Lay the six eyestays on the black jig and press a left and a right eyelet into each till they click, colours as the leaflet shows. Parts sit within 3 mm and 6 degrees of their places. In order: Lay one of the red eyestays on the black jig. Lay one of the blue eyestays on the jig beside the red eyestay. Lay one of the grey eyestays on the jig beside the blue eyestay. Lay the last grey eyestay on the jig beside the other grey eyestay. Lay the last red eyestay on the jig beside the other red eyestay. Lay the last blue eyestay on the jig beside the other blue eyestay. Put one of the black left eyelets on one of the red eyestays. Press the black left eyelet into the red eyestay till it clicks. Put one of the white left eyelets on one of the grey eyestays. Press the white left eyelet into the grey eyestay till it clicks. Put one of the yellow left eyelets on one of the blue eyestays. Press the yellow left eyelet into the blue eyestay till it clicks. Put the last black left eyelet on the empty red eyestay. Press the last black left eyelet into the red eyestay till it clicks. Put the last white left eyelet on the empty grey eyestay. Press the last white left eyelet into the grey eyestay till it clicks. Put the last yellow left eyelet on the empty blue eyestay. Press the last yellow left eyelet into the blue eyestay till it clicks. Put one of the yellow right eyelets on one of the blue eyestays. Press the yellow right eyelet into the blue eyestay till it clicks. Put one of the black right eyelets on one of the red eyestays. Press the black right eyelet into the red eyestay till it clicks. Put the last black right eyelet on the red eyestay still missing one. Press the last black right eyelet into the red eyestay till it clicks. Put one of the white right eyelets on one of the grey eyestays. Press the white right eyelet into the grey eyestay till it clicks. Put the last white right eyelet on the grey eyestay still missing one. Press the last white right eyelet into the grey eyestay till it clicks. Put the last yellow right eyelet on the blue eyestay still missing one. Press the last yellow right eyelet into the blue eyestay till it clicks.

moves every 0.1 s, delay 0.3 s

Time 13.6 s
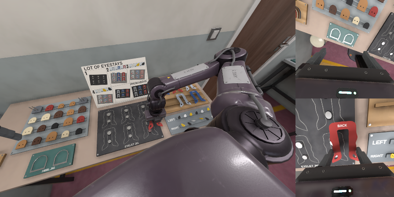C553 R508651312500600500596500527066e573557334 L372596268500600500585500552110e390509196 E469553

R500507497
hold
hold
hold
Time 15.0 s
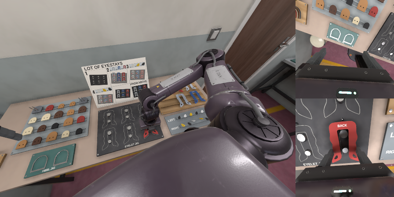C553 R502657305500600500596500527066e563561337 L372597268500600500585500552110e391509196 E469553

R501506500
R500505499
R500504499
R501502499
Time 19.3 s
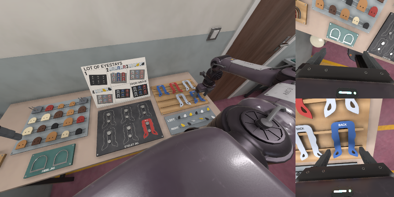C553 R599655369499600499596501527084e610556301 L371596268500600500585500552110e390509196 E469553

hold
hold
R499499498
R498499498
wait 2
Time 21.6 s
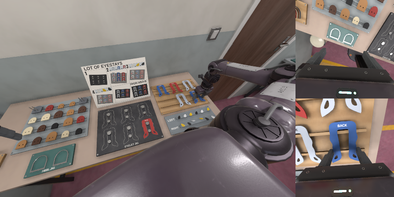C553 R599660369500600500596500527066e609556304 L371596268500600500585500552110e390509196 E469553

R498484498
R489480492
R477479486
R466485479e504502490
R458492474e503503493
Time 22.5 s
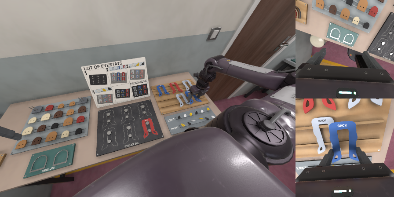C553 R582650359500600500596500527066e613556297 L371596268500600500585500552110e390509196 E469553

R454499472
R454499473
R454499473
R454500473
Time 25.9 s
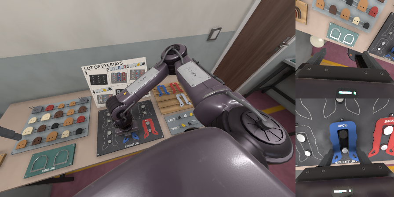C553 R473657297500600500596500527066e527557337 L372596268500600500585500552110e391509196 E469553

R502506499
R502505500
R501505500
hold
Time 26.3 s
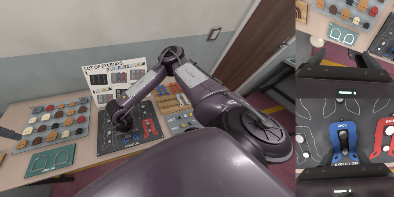C553 R473659297499600505596500526066e525558336 L372596268500600500585500552110e391509196 E469553

hold
hold
R501501499500500500510
hold
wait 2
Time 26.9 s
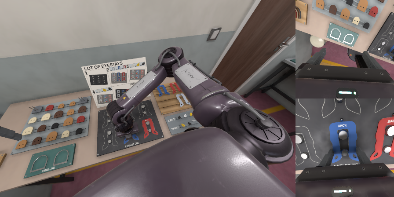C553 R473661297499600505596500526066e524559336 L372596268500600500585500552110e391509196 E469553

hold
R501500500
hold
hold
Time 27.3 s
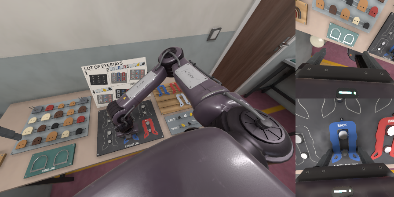C553 R473661297499600505596500527076e524559336 L372596268500600500585500552110e391509196 E469553

R501493500
R502485501500501500507
R510479505
R520478511
R530483518
R539490525
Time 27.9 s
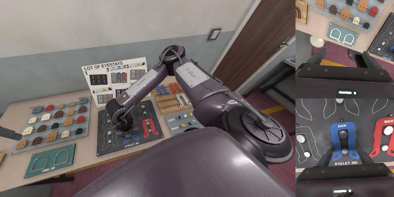C553 R474656297499600505597500526076e525558336 L372596268500600500585500552110e391509196 E469553

R544496527e555491502
R544499528499500499500
R543500527
R544500527
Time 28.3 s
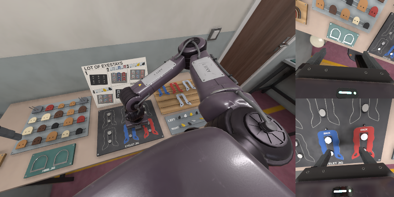C553 R488650306498600505597500526083e542552339 L372596268500600500585500552110e391509196 E469553

R544499527
R544499528499500500500
R544500527
R543500527
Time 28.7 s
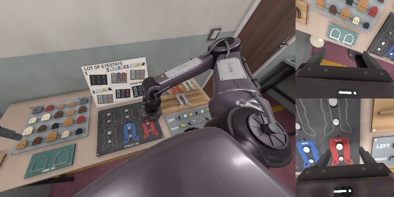C553 R507650319499600504597500526083e569551336 L372597268500600500585500552110e390510196 E469553

R543500528500500499500
R543500528
R542499527500500500500
R543499527499500500500
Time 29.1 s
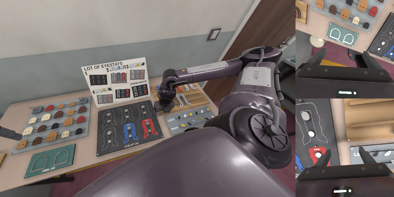C553 R525650331499600502597500526083e592552323 L371596268500600500585500552110e390510196 E469553

R543500527
R542500527
R542501526500500499500
R540502525
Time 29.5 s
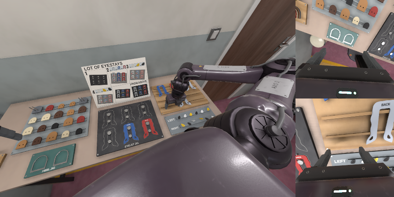C553 R545650345499600501597501526083e604555311 L371596268500600500585500552110e390510196 E469553

R534505522500500499500
R527507517
R516509510
R508509504500500500500
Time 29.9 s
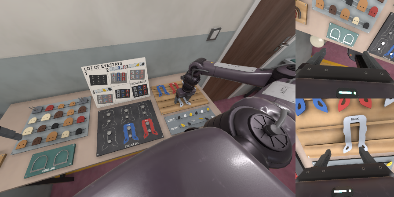C553 R563652356499600501597500526083e609557304 L371596268500600500585500552110e390510196 E469553

R504505501
hold
hold
hold
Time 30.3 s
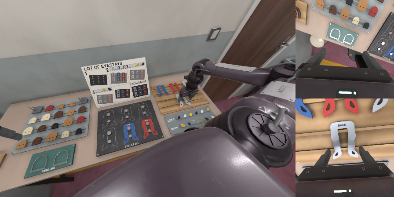C553 R569656361500600500597500526083e608556305 L371596268500600500585500552110e390510196 E469553

hold
R498499498
hold
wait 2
R499504499
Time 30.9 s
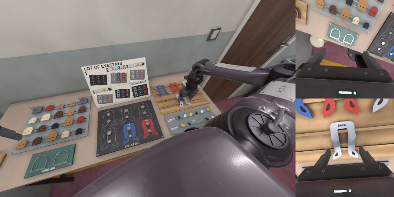C553 R569656361500600500597500526083e608556305 L371596268500600500585500552110e390510196 E469553

R499509499
R500510499
R501507498
R500503499
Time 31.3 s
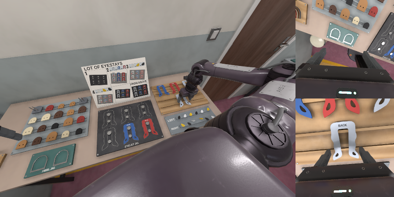C553 R569657361500600500597500526083e608556306 L371596268500600500585500552110e390510196 E469553

hold
hold
R500500499500500500471
hold
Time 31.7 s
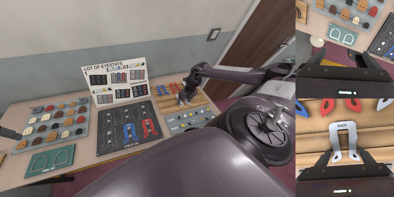C553 R569660361500600500597500526083e607557307 L371596268500600500585500552110e390510196 E469553

hold
hold
hold
hold
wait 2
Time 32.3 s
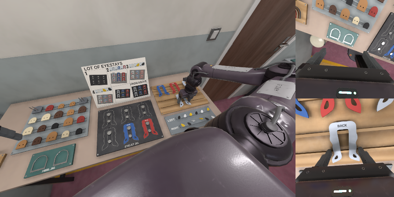C553 R569660361500600500597500526072e607557307 L371597268500600500585500552110e390510196 E469553

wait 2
R500492498
R498484497
R489480493
R478480486
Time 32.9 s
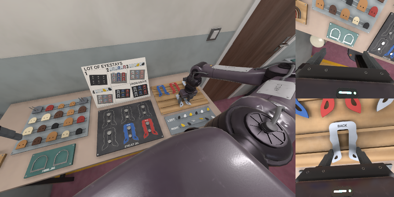C553 R569660361500600500597500526066e607556307 L371597268500600500585500552110e390509196 E469553

R465485480
R457491475
R454496473
R454499473
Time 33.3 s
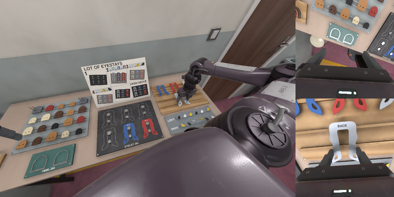C553 R562652356500600500597500526066e608556305 L371596268500600500585500552110e390510196 E469553

R454500473e478494526 Le500500503
R454499473e473492529
R454498474e468493530
R454500472e464495530
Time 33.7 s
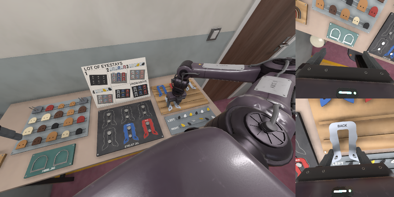C553 R541651345500600500597500526066e604556312 L371597268500600500585500552110e390509196 E469553

R454500472e458496530
R454499473e453498528
R455499473e449499525
R455499473
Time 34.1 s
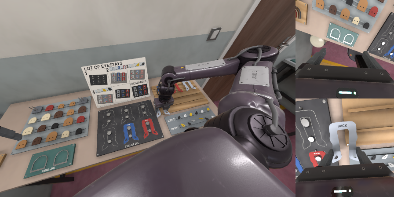C553 R521650333500600500597500526066e590552325 L371596268500600500585500552110e390509196 E469553

R454499473
R454500473
R454499473e441503508
R455499473500499500500e443502502
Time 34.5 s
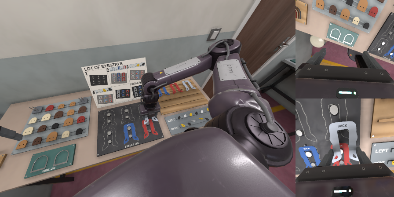C553 R500651321500600500597500526066e569552336 L372597268500600500585500552110e390510196 E469553

R455499474e444505498
R455499474e447503494
R455499473e444492488
R456500474e447495484
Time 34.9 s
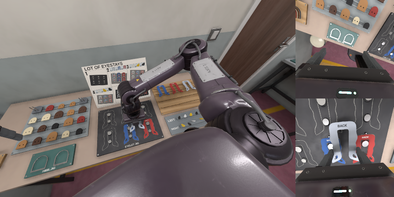C553 R480651309501600500596499527066e543553339 L372597267500600500585500552110e390509196 E469553

R456501474e452501482
R458503475
R464506479
R473510483
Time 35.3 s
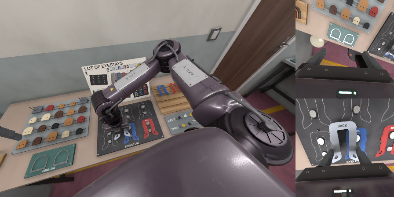C553 R459651298501600500596499527066e519553334 L372597268500600500585500552110e391510196 E469553

R484512490
R493511496
R498506499
hold
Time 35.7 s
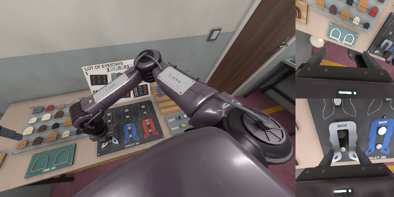C553 R444655289501600500596499527066e503556325 L372597268500600500585500552110e391510196 E469553

R502500499
hold
hold
hold
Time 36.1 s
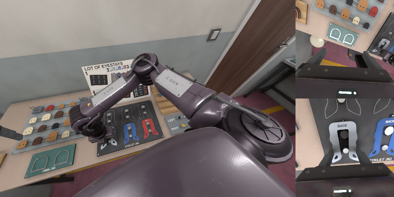C553 R443657289500600500596500527066e500558323 L372597268500600500585500552110e391510196 E469553

R503499500
R504499501
hold
hold
hold
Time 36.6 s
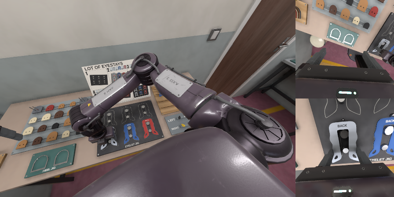C553 R443657289500600500596500527066e500558324 L372597268500600500585500552110e391510196 E469553

R501503499
R502507499
R502507499
R501505499
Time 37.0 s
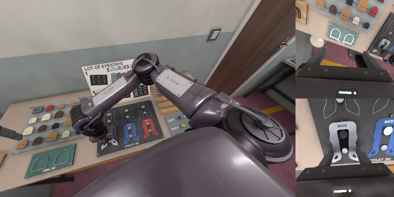C553 R443657289500600500596500527066e501558324 L372597268500600500585500552110e391510196 E469553

R501505500
R502504500
R502502499
hold
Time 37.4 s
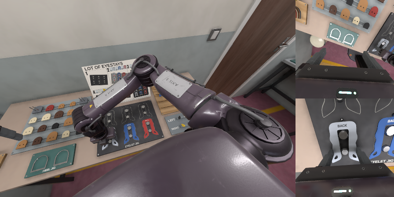C553 R443660288500600500596500527066e500560323 L372597268500600500585500552110e391510196 E469553

hold
R501501500500500500510
hold
hold
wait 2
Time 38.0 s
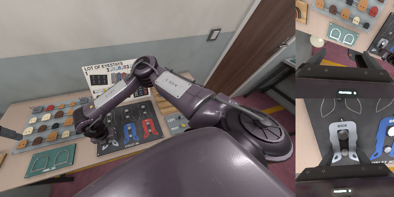C553 R443661289500600500596500527066e500561323 L372597268500600500585500552110e391510196 E469553

hold
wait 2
R501493500
R503484501500500500508
R512478506
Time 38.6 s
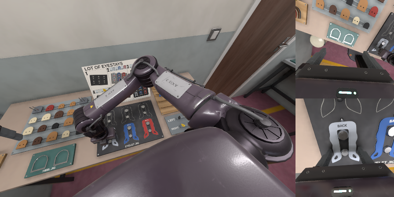C553 R443661289500600500596500527076e500561324 L372597268500600500585500552110e391510196 E469553

R523477514
R534483522
R542491528e541487522
R546496530
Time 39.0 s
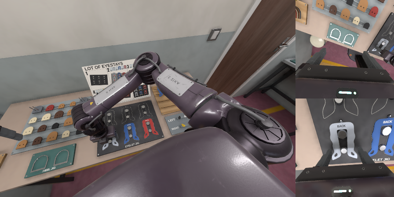C553 R446656290500600500596500527076e503557326 L372597268500600500585500552110e391510196 E469553

R546498530
R546500530
R546500530
R546499530
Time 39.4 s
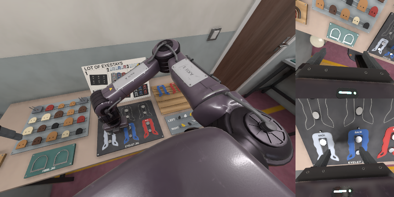C553 R462650301500600500596500527084e521552335 L372596268500600500585500552110e391509196 E469553

R546500530e550492500
R546500530
R546499531
R546500530
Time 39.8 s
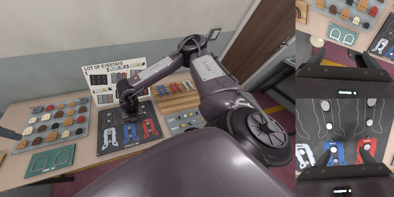C553 R482650315500600500596500527084e545550339 L372597268500600500585500552110e391509196 E469553

R546500530
R546499531
R546500530e537500482
R546500530
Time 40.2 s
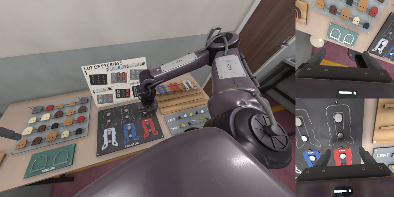C553 R502650329500600500596500527084e568548336 L372596268500600500585500552110e390509196 E469553

R545499530
R544499530
R544500531
R544500532
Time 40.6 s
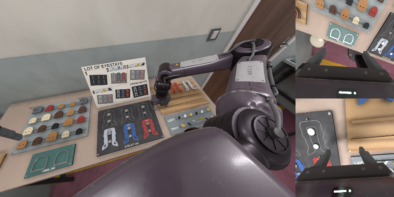C553 R522651343500600500596500527084e587549327 L372597268500600500585500552110e390510196 E469553

R543499533
R541498534
R540499535
R540500535
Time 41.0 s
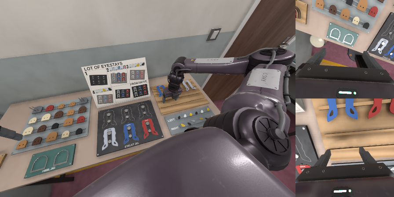C553 R542651357500600500596500527084e597552318 L371597268500600500585500552110e390510196 E469553

R540499535
R541499535
R540499535501501500500
R540499535
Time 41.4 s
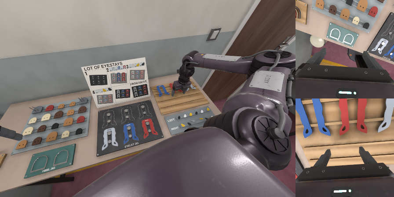C553 R560651373500600500596500527084e599553317 L371597268500600500585500552110e390510196 E469553

R539501533
R533504529
R527507523
R517508515e472520516
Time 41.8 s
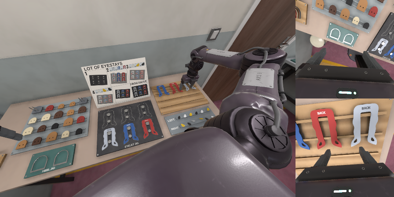C553 R578651390499600500597501526084e592553322 L371597268500600500585500552110e390510196 E469553

R509509506e481519510
R504506500e490510505
Re495503503
hold
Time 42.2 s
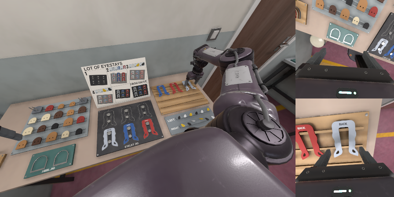C553 R590654401499600500596501526084e580558330 L371597267500600500585500552110e390510196 E469553

hold
hold
hold
R499498497
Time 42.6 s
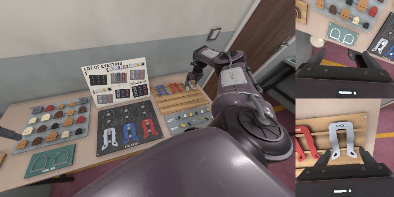C553 R591656401499600500597500526084e578560331 L372596267500600500585500552110e390510196 E469553

R498498497
R498498497
hold
hold
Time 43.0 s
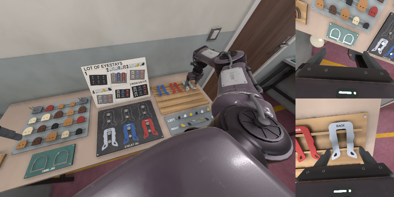C553 R591656401500600500597500526084e579560331 L372597267500600500585500552110e390510196 E469553

R498504497
R497509497
R498509497
R499507498
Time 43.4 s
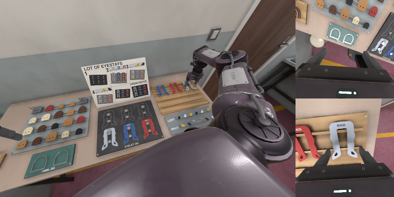C553 R591656401500600500597500526084e579560331 L372596267500600500585500552110e390510196 E469553

hold
hold
R500500498500500500500
R500499498500500500471
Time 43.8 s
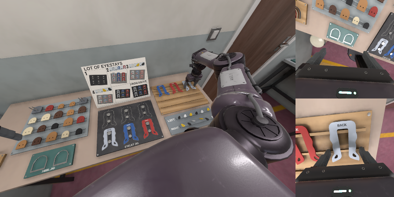C553 R590660401500600500597500526084e578562331 L371596267500600500585500552110e390510196 E469553

hold
hold
hold
hold
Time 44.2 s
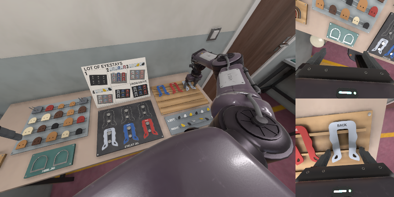C553 R590660401500600500597500526084e578562331 L372596268500600500585500552110e390510196 E469553

hold
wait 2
R499492498
R498484496
R490480489
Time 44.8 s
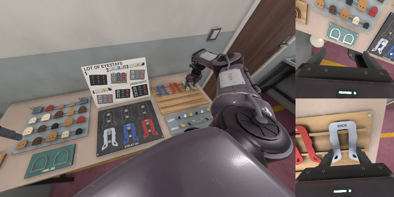C553 R590660401500600500597500526066e578562331 L372596268500600500585500552110e390510196 E469553

R481479481
R471484472
R464491466
R461496464
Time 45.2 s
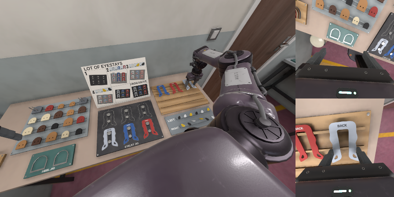C553 R588655399500600500597500526066e583558328 L372596267500600500585500552110e390509195 E469553

R460498464
R459499464
R460500464
R461499463
